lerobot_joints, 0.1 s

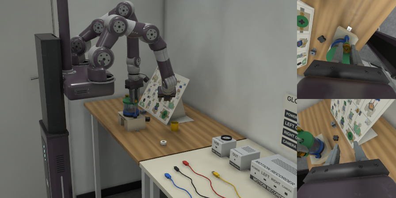R joints 3 29 64 70 91 47 23, 466 -49 184, 26 72 -64, 94 -34 0, 44. L joints -33 51 -6 135 63 0 78, 314 23 176, 1 -1 -100, -95 -30 -1, 24. Torso joints 857. Base. Camera -436 -1794 803, 40 87 -30, 91 -42 0
{"right_j1.pos": 3.5, "right_j2.pos": 28.8, "right_j3.pos": 64.0, "right_j4.pos": 69.9, "right_j5.pos": 90.9, "right_j6.pos": 47.4, "right_j7.pos": 23.1, "right_grip.pos": 47, "left_j1.pos": -33.3, "left_j2.pos": 50.6, "left_j3.pos": -6.2, "left_j4.pos": 134.6, "left_j5.pos": 62.8, "left_j6.pos": 0.0, "left_j7.pos": 77.8, "left_grip.pos": 26, "t1.pos": 856.9, "forward.pos": 0.0, "left.pos": 0.0, "turn_left.pos": 0.0}

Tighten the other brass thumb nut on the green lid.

{"right_j1.pos": 3.5, "right_j2.pos": 28.7, "right_j3.pos": 64.0, "right_j4.pos": 70.0, "right_j5.pos": 90.9, "right_j6.pos": 47.4, "right_j7.pos": 23.0, "right_grip.pos": 47, "left_j1.pos": -33.2, "left_j2.pos": 49.2, "left_j3.pos": -3.4, "left_j4.pos": 133.1, "left_j5.pos": 49.1, "left_j6.pos": 0.5, "left_j7.pos": 63.5, "left_grip.pos": 0, "t1.pos": 856.9, "forward.pos": -0.1, "left.pos": 0.0, "turn_left.pos": 0.0}
